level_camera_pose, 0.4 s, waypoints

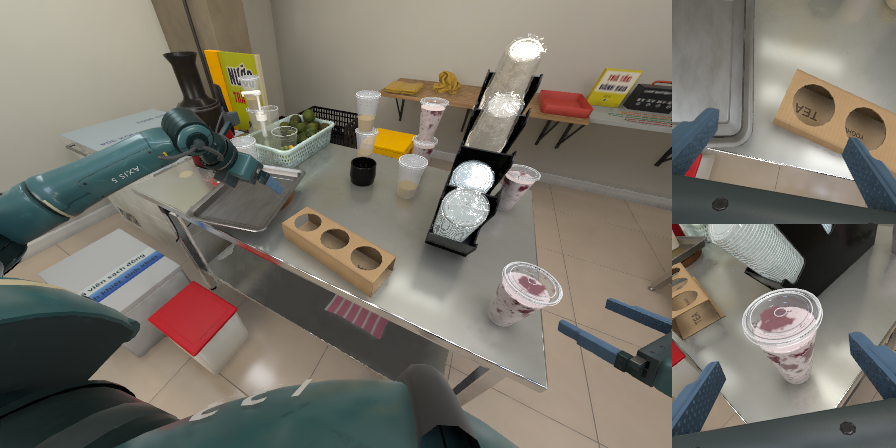R 441 395 198, -30 43 85, 94 -1 33, 110. L -192 324 512, 27 80 53, 89 1 -46, 110. Base. Head 18 42. Camera 574, 0 67 74, 100 0 0
R610599300470543585594499533110 L452581378527580553589501454110 B500500500 E500500

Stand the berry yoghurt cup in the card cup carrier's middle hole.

R605611313470538588595500532110
